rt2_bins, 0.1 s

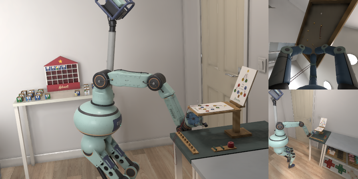R 634 -172 942, 49 -57 66, -42 51 75, 10, tips 0 -13 132, 12 6 133, -11 7 132. Base. Camera 901 -1901 1517, -34 91 -24, 94 34 -7

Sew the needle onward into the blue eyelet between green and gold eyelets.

0 130 126 130 130 127 130 235 128 128 128 128 128 128 128 128 128 128 128 128
